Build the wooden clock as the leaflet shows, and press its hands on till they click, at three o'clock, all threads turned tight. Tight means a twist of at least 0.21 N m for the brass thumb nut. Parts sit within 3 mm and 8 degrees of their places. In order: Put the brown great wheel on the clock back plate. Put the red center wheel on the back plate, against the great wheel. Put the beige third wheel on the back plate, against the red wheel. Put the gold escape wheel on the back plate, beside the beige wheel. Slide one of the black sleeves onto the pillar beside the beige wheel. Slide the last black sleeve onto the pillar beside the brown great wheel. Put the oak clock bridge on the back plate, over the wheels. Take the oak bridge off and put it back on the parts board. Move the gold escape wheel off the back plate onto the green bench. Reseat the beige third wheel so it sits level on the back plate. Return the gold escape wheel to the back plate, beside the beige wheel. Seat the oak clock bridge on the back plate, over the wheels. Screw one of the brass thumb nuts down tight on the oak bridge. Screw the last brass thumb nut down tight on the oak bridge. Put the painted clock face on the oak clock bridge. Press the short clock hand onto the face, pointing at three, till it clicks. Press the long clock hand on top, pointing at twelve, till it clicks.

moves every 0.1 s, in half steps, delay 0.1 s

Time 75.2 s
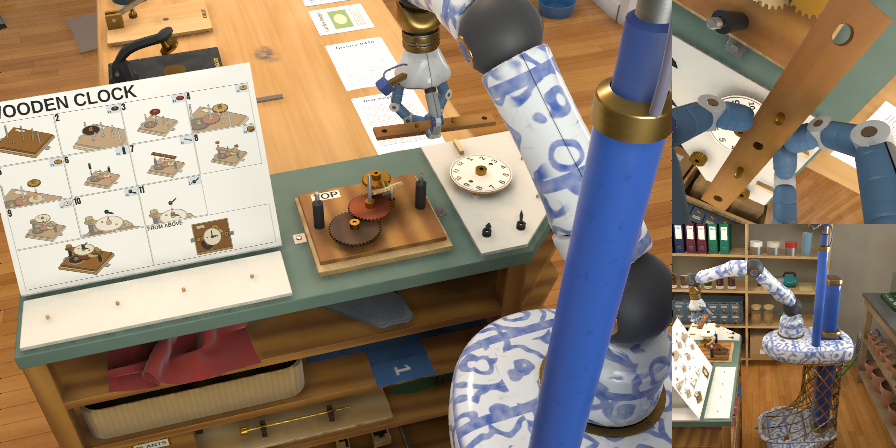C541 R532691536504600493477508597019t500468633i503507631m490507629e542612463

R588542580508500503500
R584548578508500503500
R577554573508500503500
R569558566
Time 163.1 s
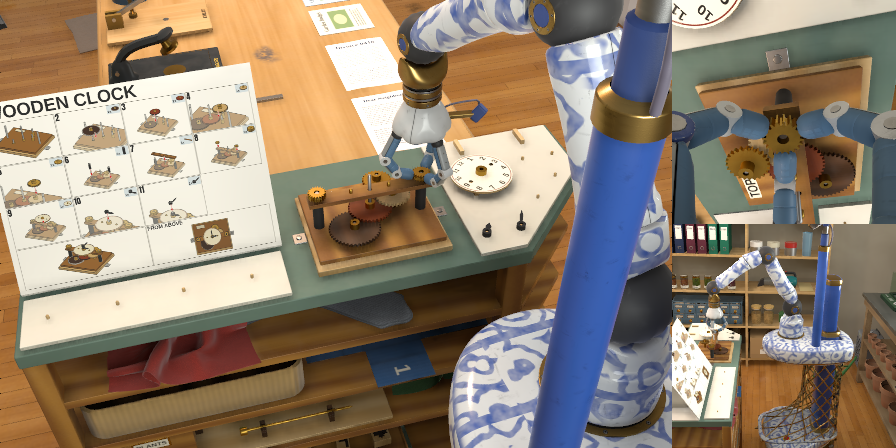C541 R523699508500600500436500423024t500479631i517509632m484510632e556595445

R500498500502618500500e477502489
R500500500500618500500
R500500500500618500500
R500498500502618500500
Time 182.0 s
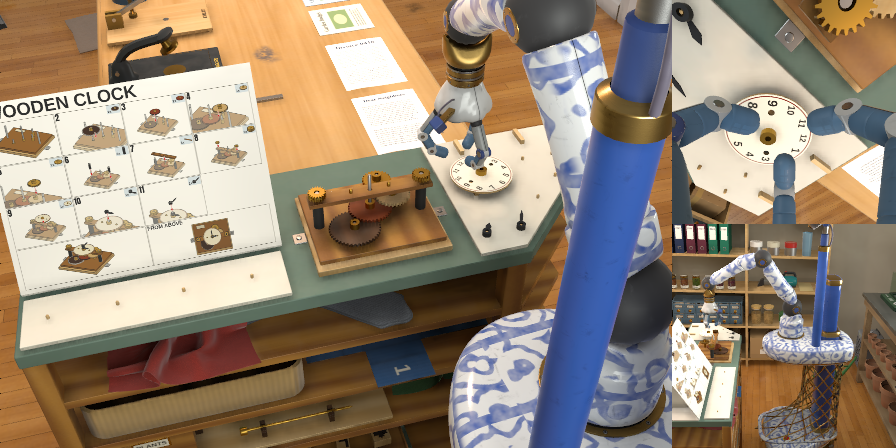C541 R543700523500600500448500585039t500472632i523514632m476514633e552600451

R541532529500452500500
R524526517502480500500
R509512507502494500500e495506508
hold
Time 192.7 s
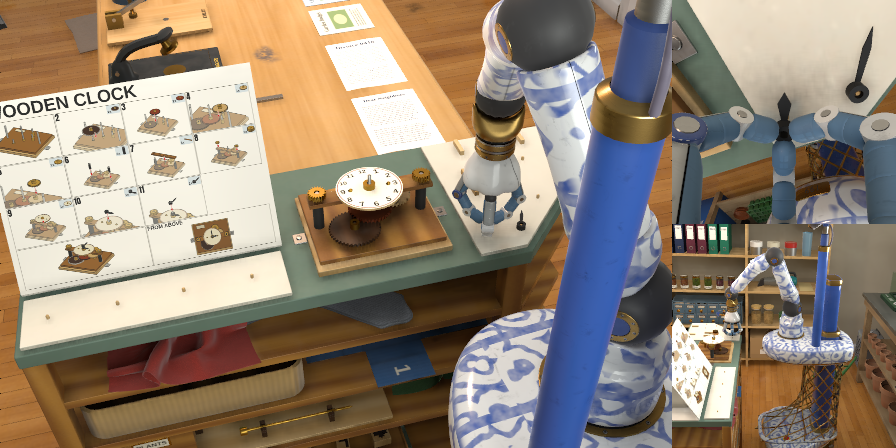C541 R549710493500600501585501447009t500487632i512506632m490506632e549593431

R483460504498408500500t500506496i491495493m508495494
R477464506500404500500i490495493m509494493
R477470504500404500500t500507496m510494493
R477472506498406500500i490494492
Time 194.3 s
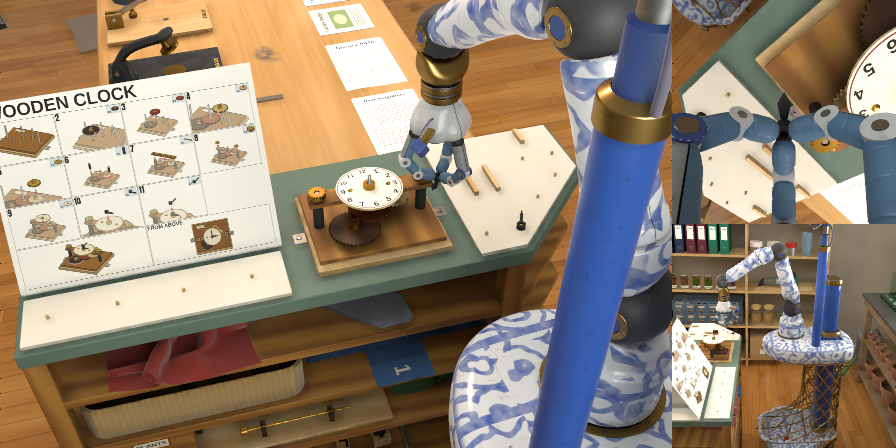C541 R528690496501600500436501577009t500487632i512506632m490505632e557590430

R469492507500404500500
R469492507500404500500
R467494504498404500500
R467496506498404500500
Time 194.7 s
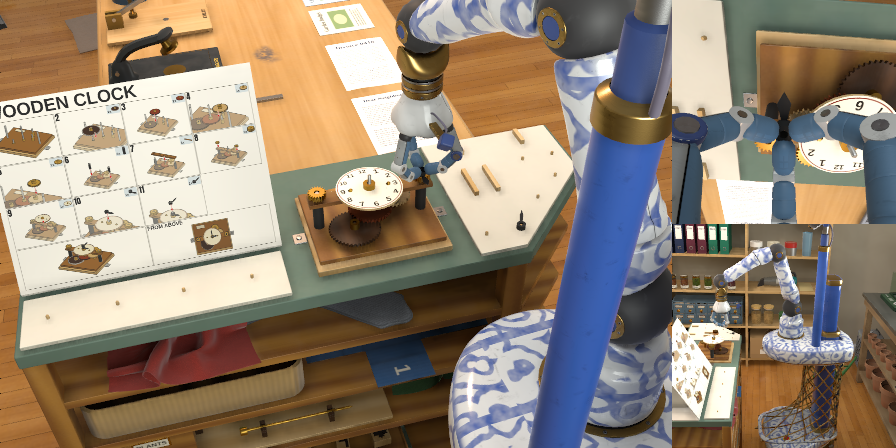C541 R521688498500600500401500514009t500487632i512506632m490505632e556591432

R465496506500404500500
R465496506500404500500
R463496506500404500500
R459496508498404500500
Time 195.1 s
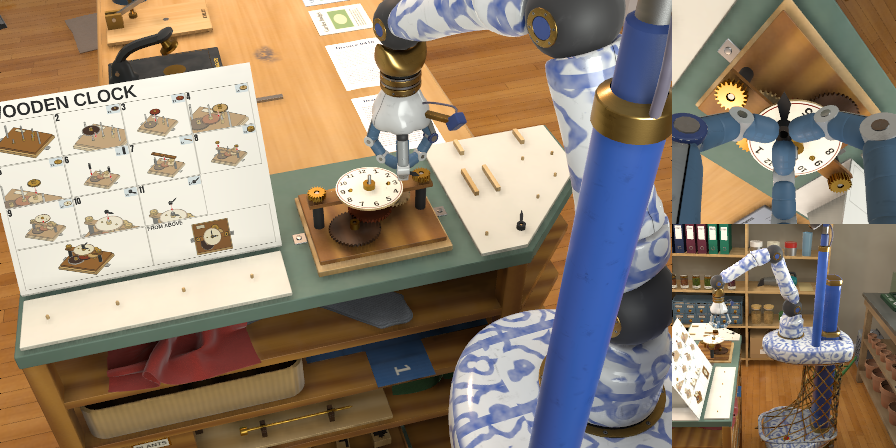C541 R512687499501600500422501437009t500487632i512506632m490505632e553593436

R457496507498408500500
R459500508500426502500
R465504506500446502500
R479502504500472500500e485506506
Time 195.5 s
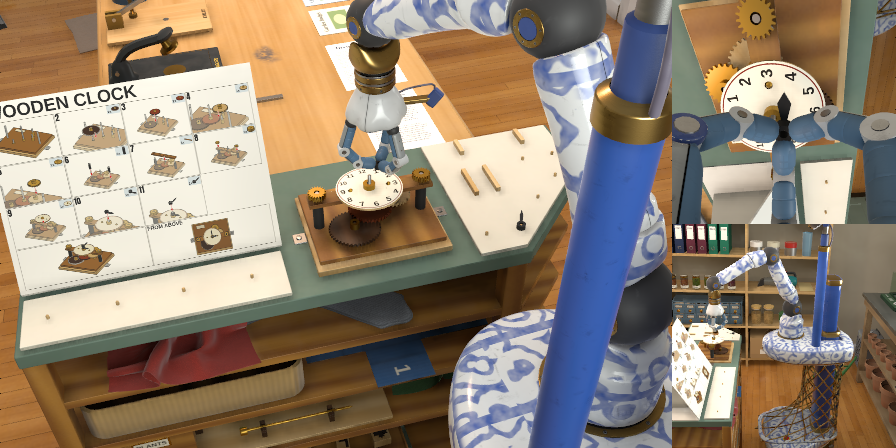C541 R504687501500600500469500405009t500487632i512506632m490505632e550595440

R494500501500492500500
Rt500506496i491496493m507495495
R502500500t500505496i493496494m505496496
R500502502t500506495i490495492m508494494
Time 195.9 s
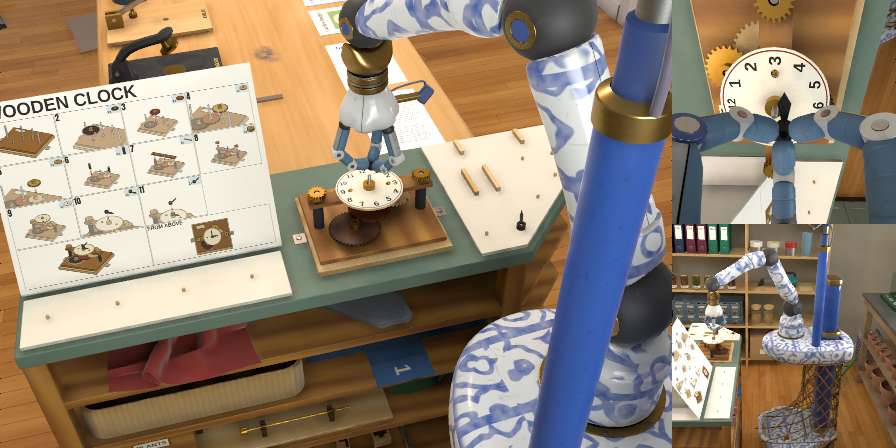C541 R503687501500600500472500404009t500487632i512506632m490505632e549596440

R495514508t500512491i484491486m515490487
R493526513500502500500t500517487i478488479m521487480
R495524510m522487479
R500516504i478487479
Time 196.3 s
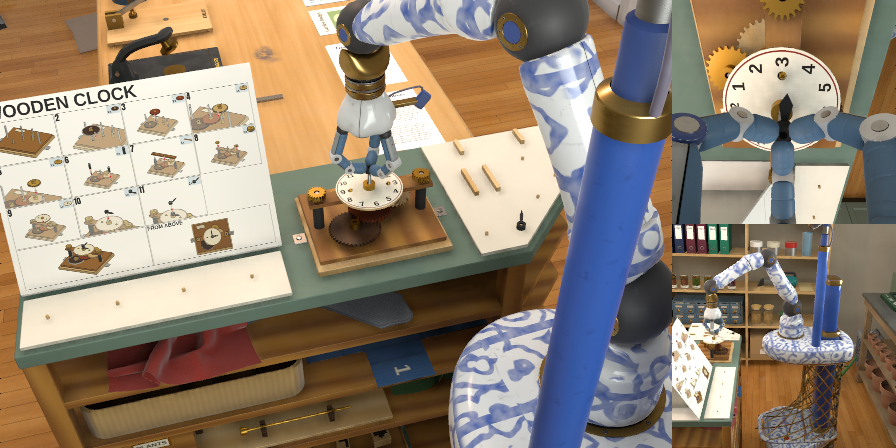C541 R501692503501600500471500404009t500487632i511507632m489505632e547597443

R502514500
R500514500m523488479
R500514500
R500512500
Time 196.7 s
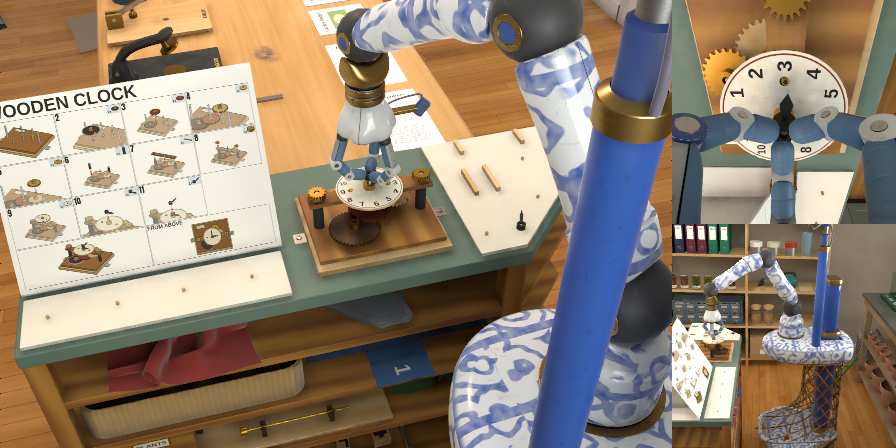C541 R502695503500600500471500404009t500487632i511507632m490505633e546598444

R500508500
hold
hold
R500500500500490500500
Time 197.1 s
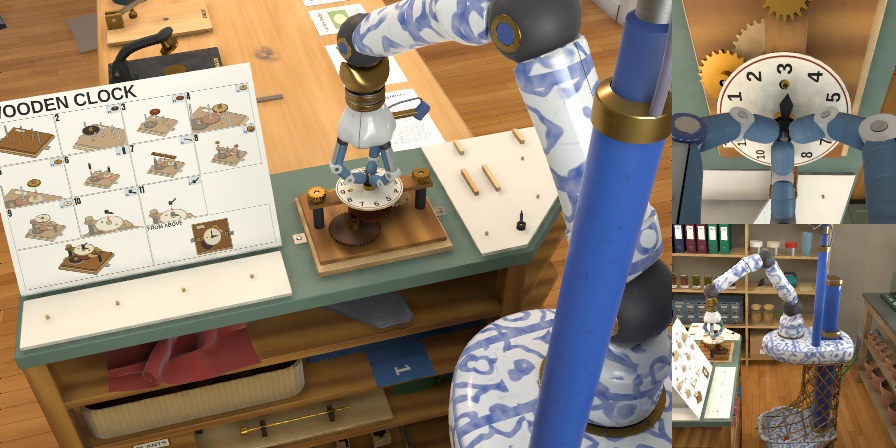C541 R502696503500600500471500404009t500487632i511507632m490505633e546598444

R500502500500482500500
R500508500500488500500
R500518500500496500500t500518486i478485476m524487477
R500524500t500520483i475484472m527486473
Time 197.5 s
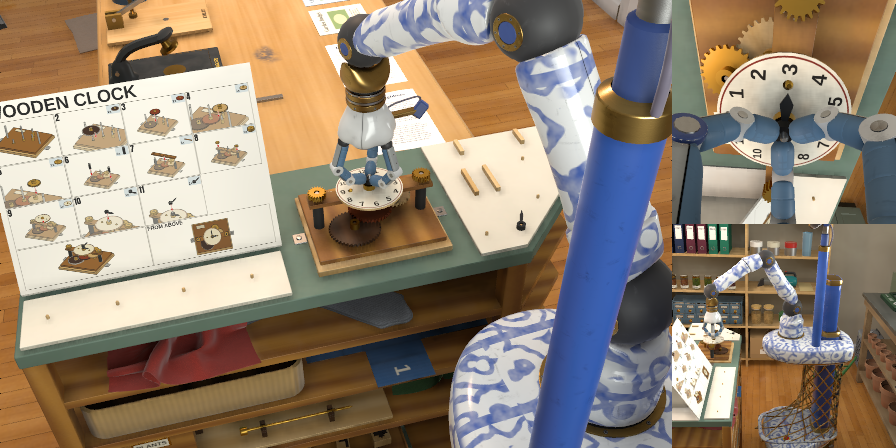C541 R502696503500600500480500402009t500487632i511507632m489505632e547598444

R500530500t500522481i473484469m529485468
R500530500t500523480i472483467m530484466
R500526500i472483468
R500516500
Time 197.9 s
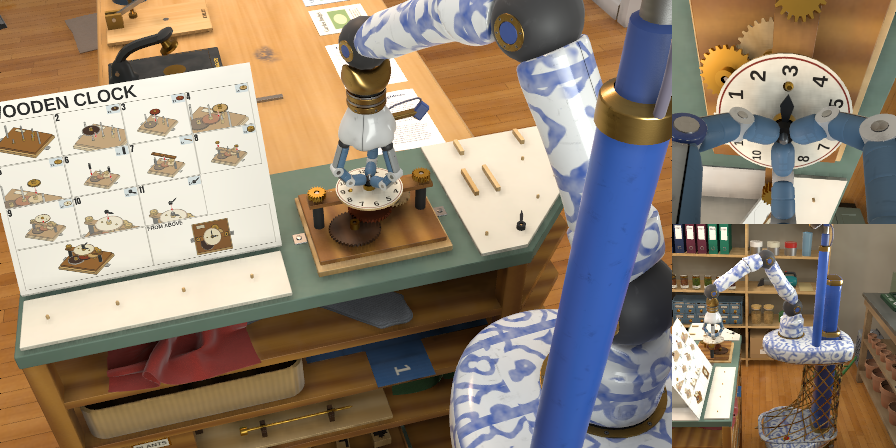C541 R502697503500600501480501402010t500487631i511507631m489505632e546598445

R500506500
R500500500
R500496500
R500494500
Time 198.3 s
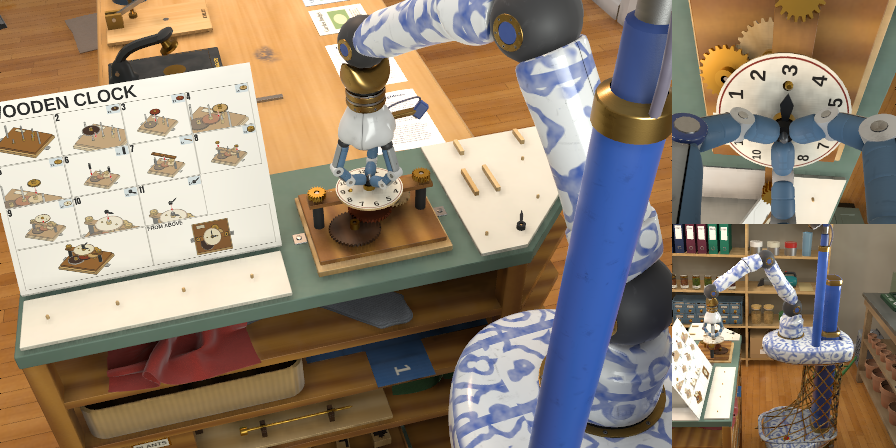C541 R502696503500600500480500402009t500488632i511507632m489505633e547598444

Rt500520482i474485471m527485470
Rt500518484i476485474m526486473
R500496500t500520482i474484470m528485469
Rt500517486i478486477m524487476
R500494500t500506496i491495494m510495494
Rt500499500i500500501m500500501
R500494500t500498500i501501500m499501500
R500492500t500497500i502501500m498501500
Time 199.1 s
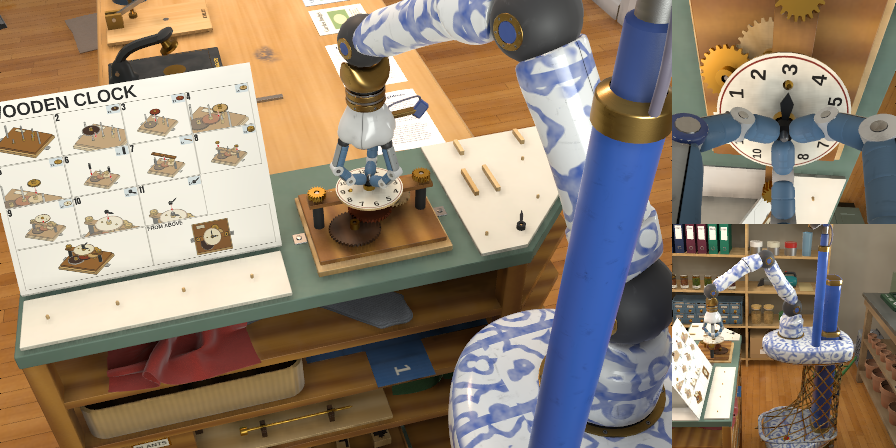C541 R502696503500600500480500402009t500487632i511507633m490505633e547598444

R500482500t500497500i503502499m497502499
R504472498500508500500t500494500i506503500m493504500
R519474496500536500500t500492500i508504499m491506499
R533482496500566500500i506503500m493505500
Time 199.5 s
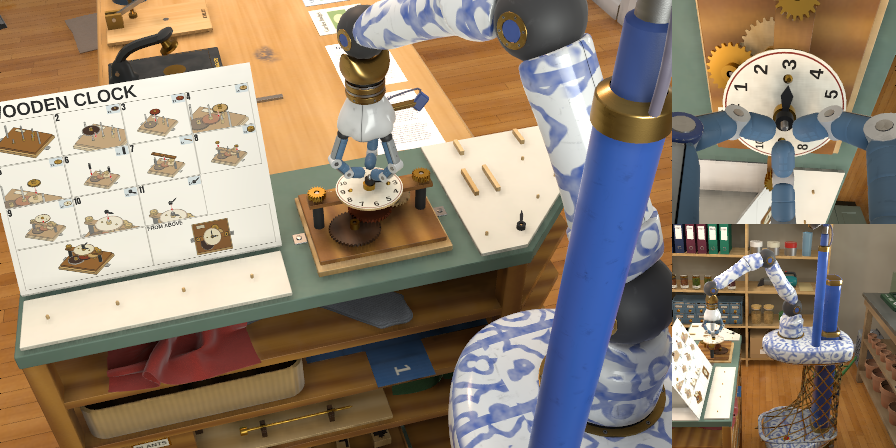C541 R502691503500600500474500404019t500482632i515509633m485508633e549596442

R543490495500584500500i504502500
R549498493500592500500
R547500495500596500500
R545500495500598498500e504492478
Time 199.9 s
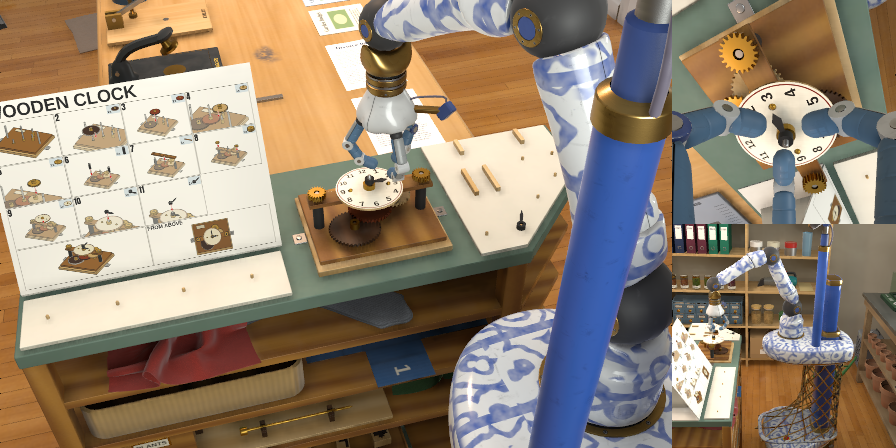C541 R512689501500600500421500439031t500477632i520512633m480512633e552593438

R543502495500598498500
R539502494502598500500
R539502496500598500500
R537502496500596500500
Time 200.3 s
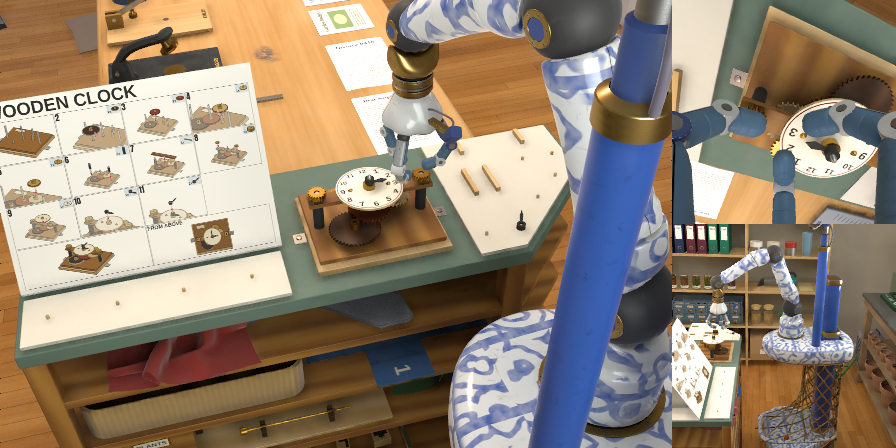C541 R520690500500600500400500500031t500477632i520512633m480512633e553592434

R537504496500596498500
R537504496500598498500
R535506496502598500500
R535508494502598500500
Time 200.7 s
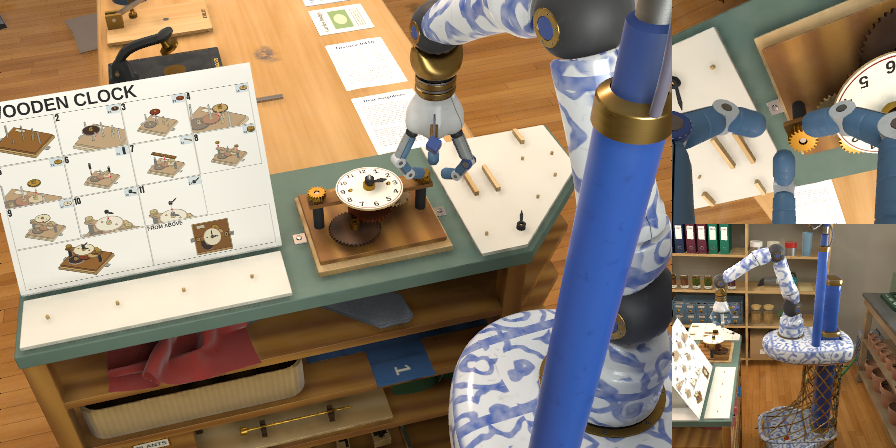C541 R529691500500600500433500574031t500477632i520512633m480512633e556591431

R535508496500596500500
R535510496500596500500
R535512496500598500500e497498492
R535512496500598500500
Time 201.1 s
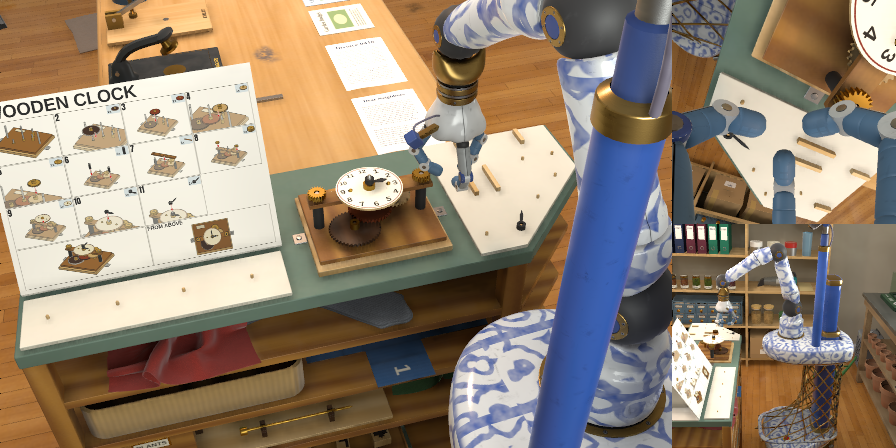C541 R537693499500600500501500600031t500477632i520512633m480512633e556590430

R533512496500596498500
R533514496500596498500
R533516496502598498500
R535518496502598498500
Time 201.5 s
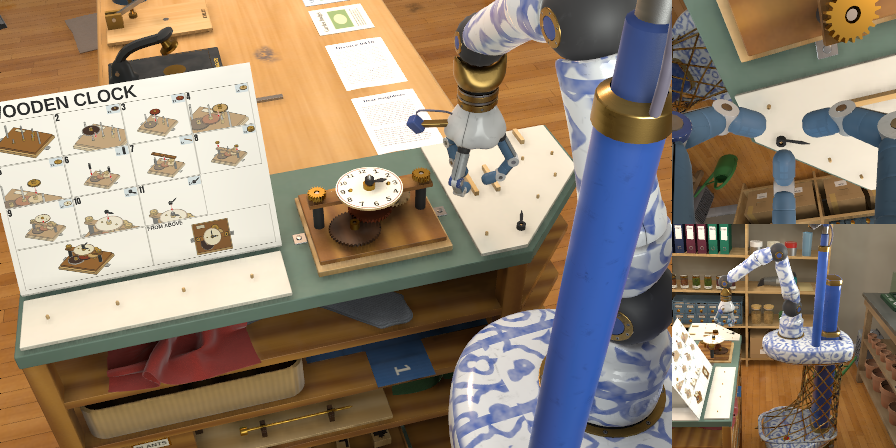C541 R544696498500600500569500573031t500477632i520512633m480512633e556590429

R535520494500596500500
R535520496500596500500e484504502
R537522496500598500500
R539524496502598498500
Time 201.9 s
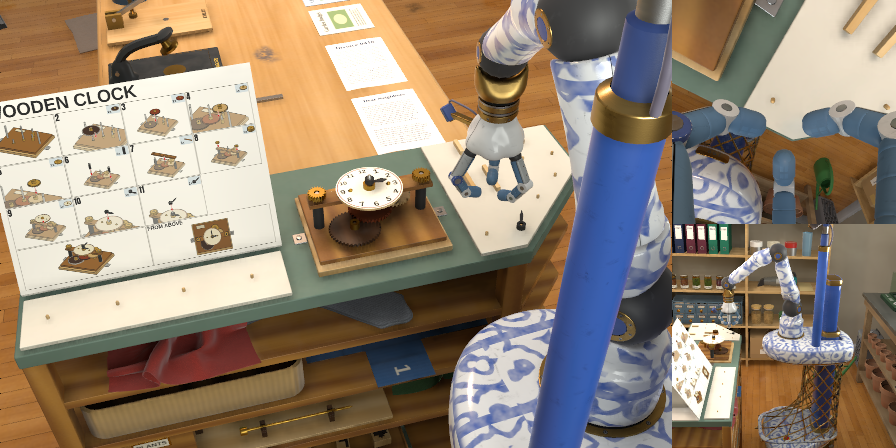C541 R551700497500600500599500516031t500477632i520512633m480512633e554591430

R543528495502596498500
R543530493500590498500
R537532496500566500500
R526530497500536500500
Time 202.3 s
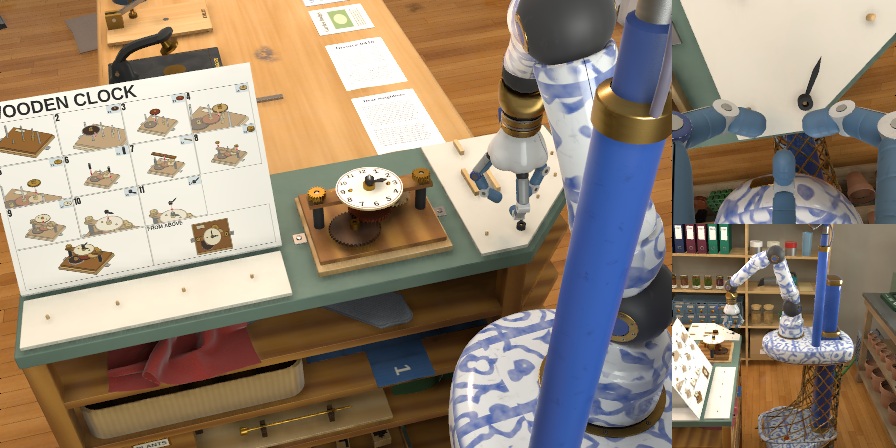C541 R560706496500600500584500446031t500477632i520512633m480512633e550593433

R514518498500514498500
hold
hold
hold
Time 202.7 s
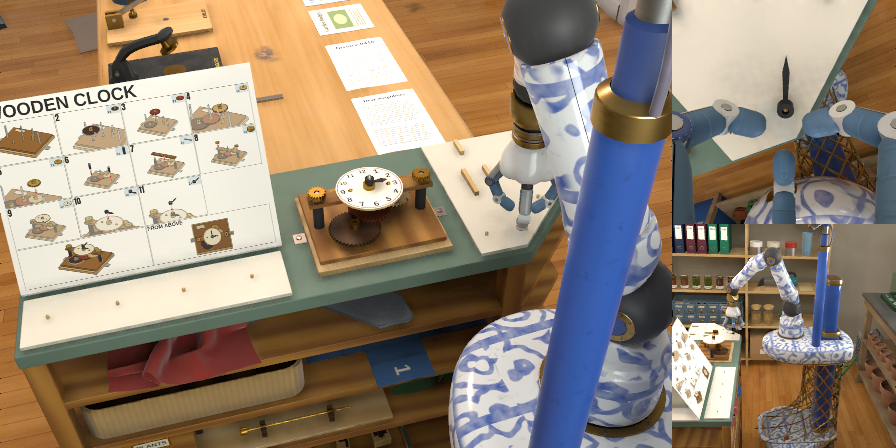C541 R564710495501600500574499433031t500477632i520512633m480512633e548594435

R502516504t500505500i496497500m504497500
R503530506
R502530504500502500500t500505500i496497500m504497500
R500524500t500503500i495497500m505498500
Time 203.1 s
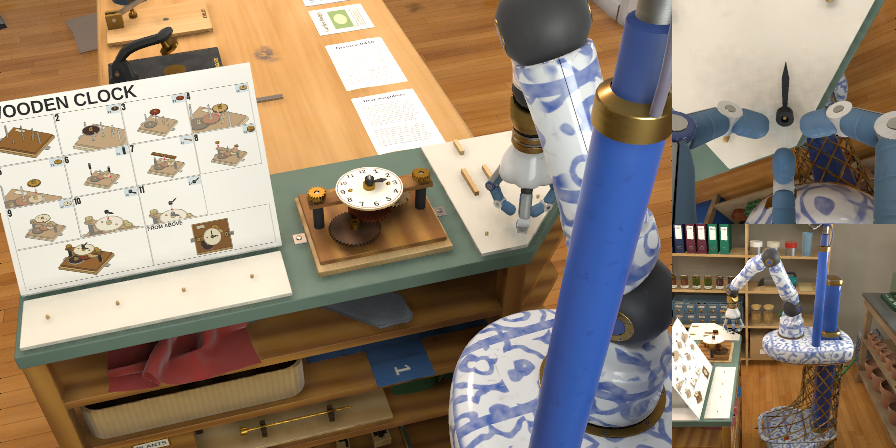C541 R564714496501600500574499433025t500480632i518510633m482510633e546596438

R500516498t500503500i495498500m505498500
R500510500t500503500i495498500m505498500
R500506502t500504500i495497500m505497500
Rt500504500i496497500m504497500
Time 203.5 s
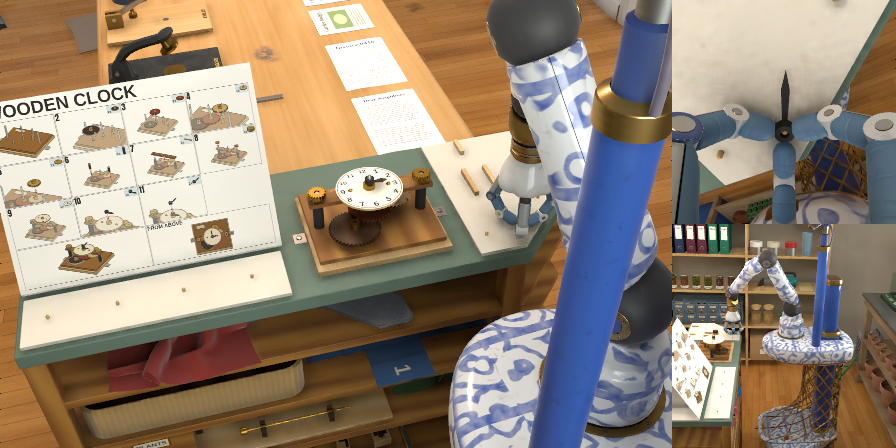C541 R564718496501600500574499432014t500484632i513508633m487508633e545597441

Rt500501500i500500499m500500499
Rt500502498i496498496m504498496
R500500500t500505496i492495493m508495493
Rt500507495i489493492m511493492
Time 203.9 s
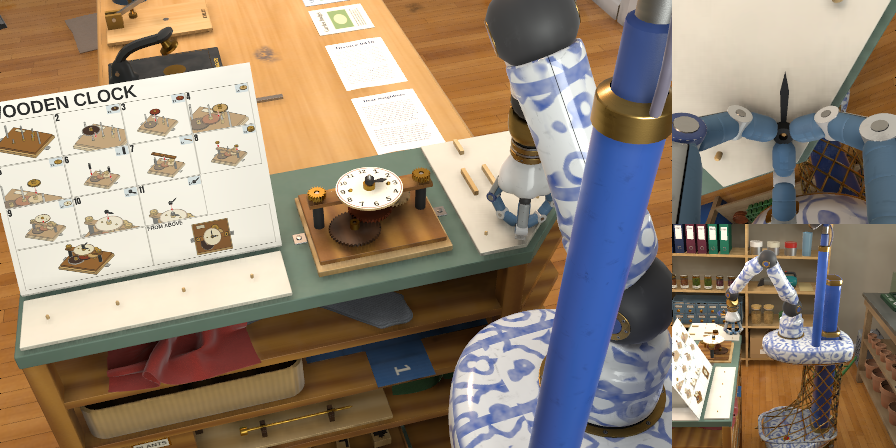C541 R564718496501600500574499433011t500486633i511507633m489507633e545598441

Rm510494493
R500498500i490494493
R500488500
R500474500500498500500
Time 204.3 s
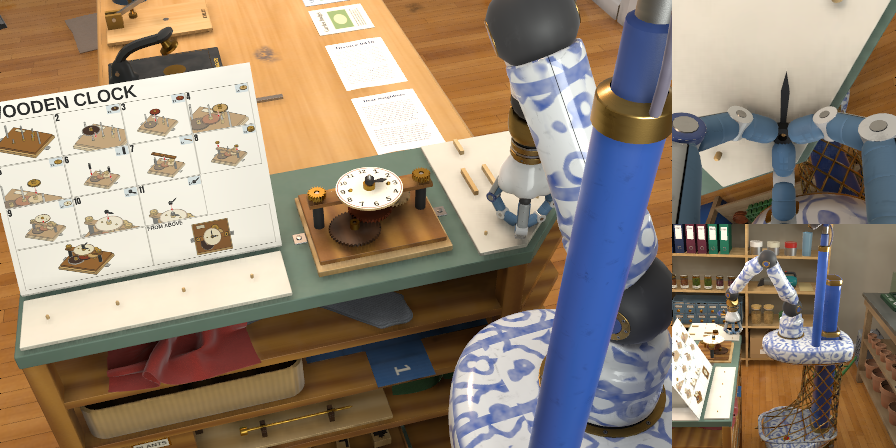C541 R564717496501600500574499433009t500486632i511506632m490506632e545597441

R494456499500496500500
R484442500500494500500
R459440504500490500500
R435444509500486500500
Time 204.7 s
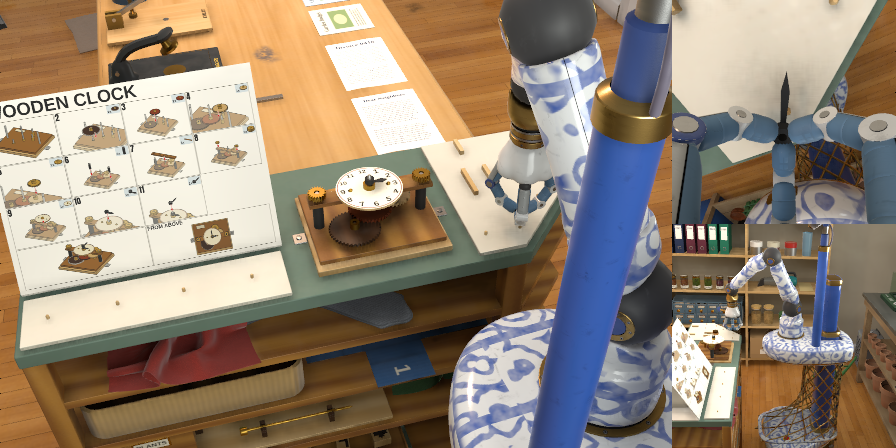C541 R561707496501600500576500435009t500486632i511506632m490506632e549593432

R416444511498480500500
R406442512498476500500
R400448513500476500500
R394458513500476500500
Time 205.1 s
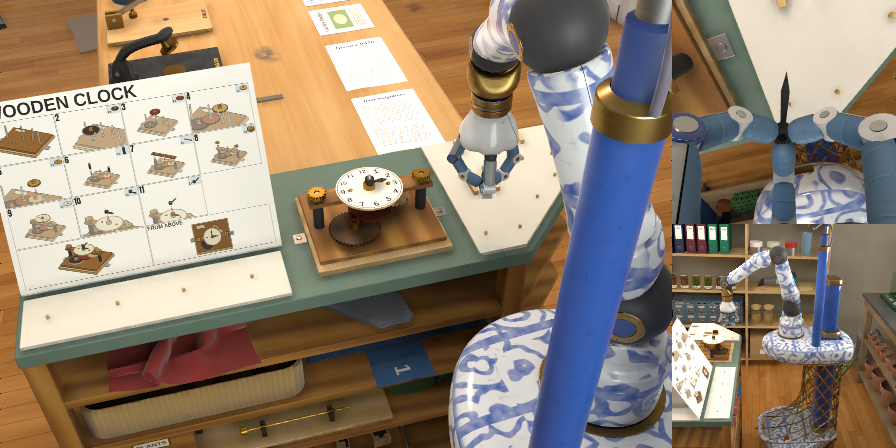C541 R542694499501600500586499448009t500486632i511506632m490506632e547592427

R392468514500476502500e456518501
R390478514500476502500
R392484514500480502500
R400490513500484502500
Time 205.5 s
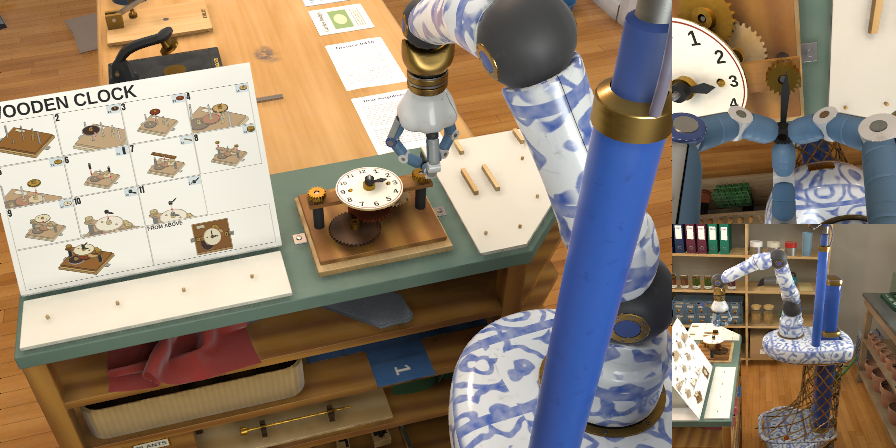C541 R518688501501600500594499465009t500486632i511506632m490506632e536597428

R426498510500490502500
R453504507500494502500
R479504504t500507495m510495494
hold
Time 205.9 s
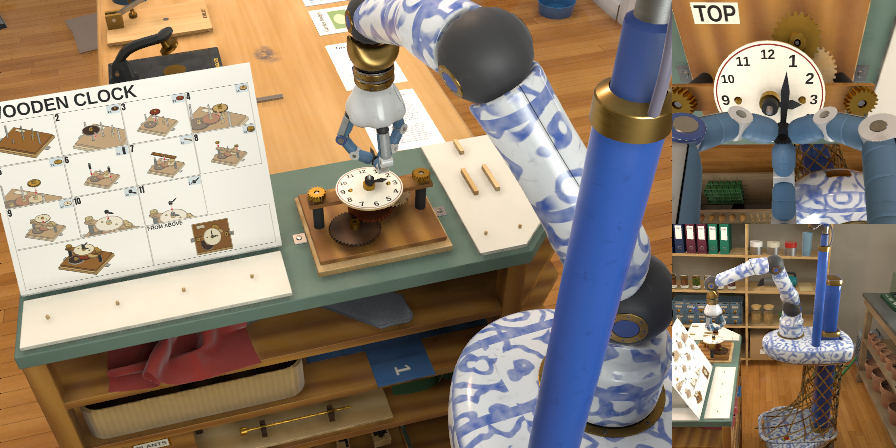C541 R504688503501600500596499472009t500486632i511506632m490506632e530601430

hold
hold
R494514499500494500500t500509493i487492490m513493491
R490526497500490500500t500517487i478487479m521488480
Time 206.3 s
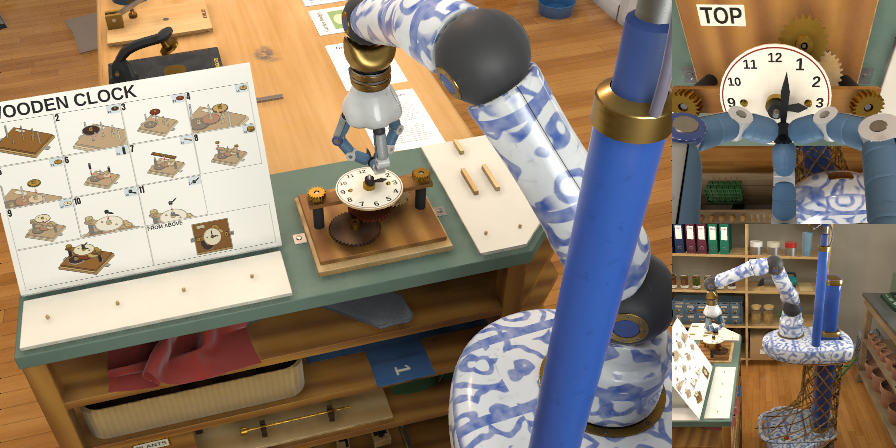C541 R503688503500600500596500472009t500486632i511506632m490506632e530601430

R494524499t500523480i472484467m528484468
R498514500500498500500i472483467
R500510500i472483467
R502510500
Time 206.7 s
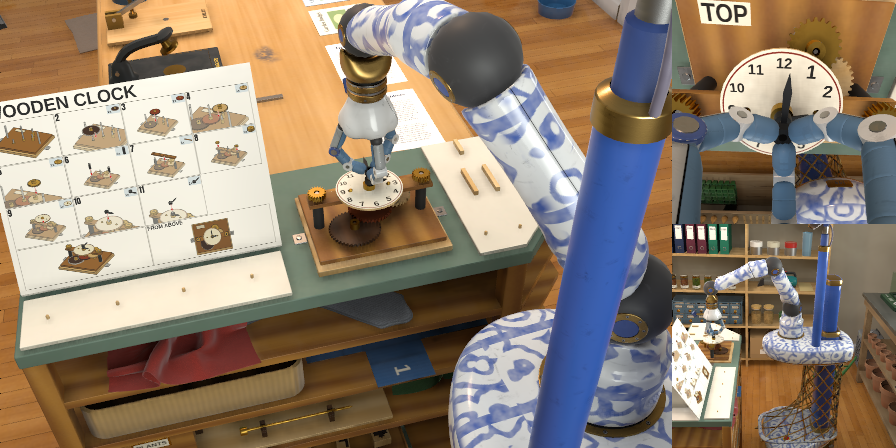C541 R502693503500600500597500476009t500487632i510507632m490506632e529603431

R502506500t500523479
hold
hold
R500500500500494500500
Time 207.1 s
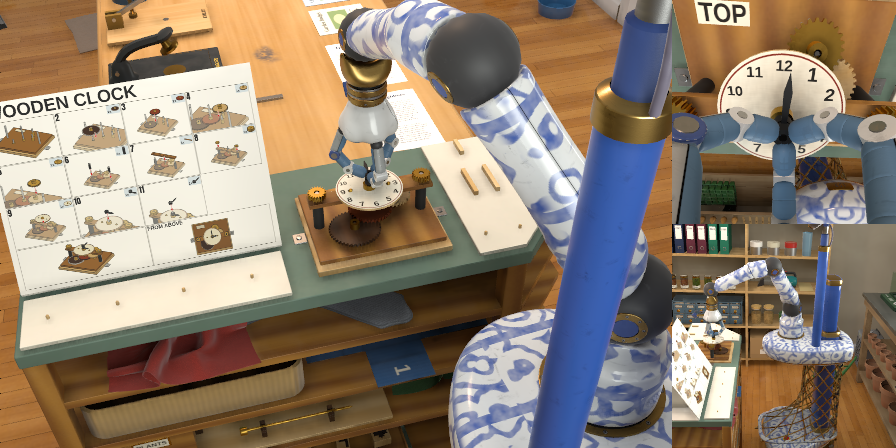C541 R502694503500600500597500476009t500487632i510507632m490506632e528603431

R500500500500488500500
R500508500
R500516500
R500522500
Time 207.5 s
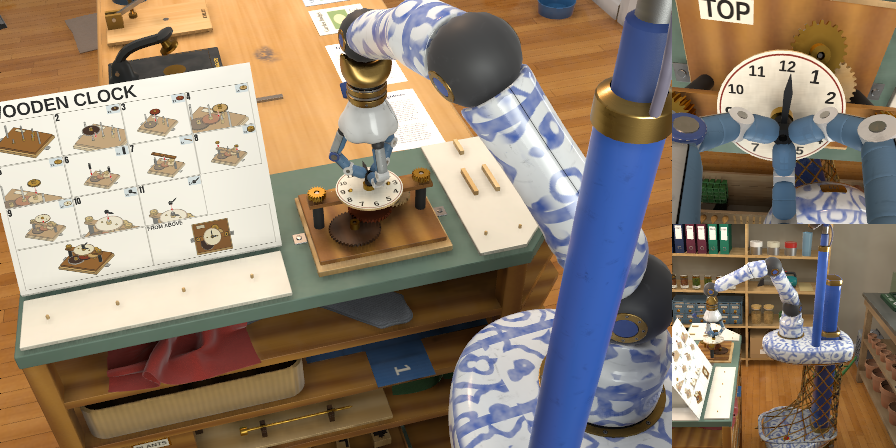C541 R502694503500600500598500481009t500487632i510507632m489506632e529603432

R500528500t500522480m529483467
R500528500
R500524500
R500514500
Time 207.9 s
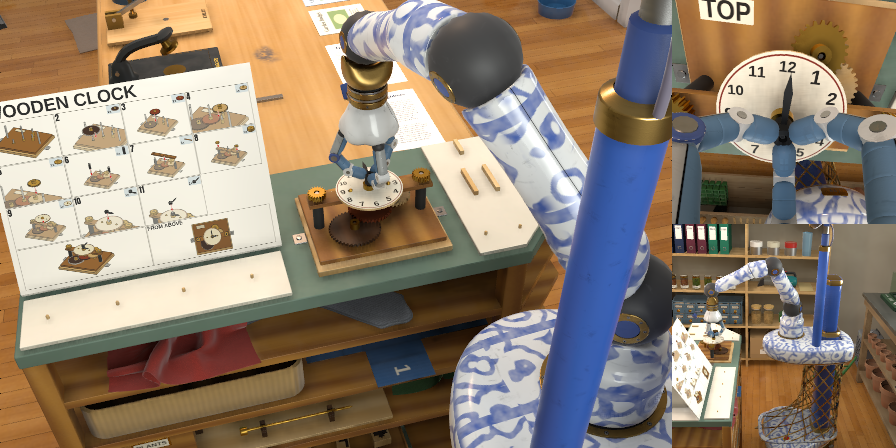C541 R502695503500600501598500481010t500487631i510507631m489506631e529603432

R500504500
R500498500
R500494500
R500494500
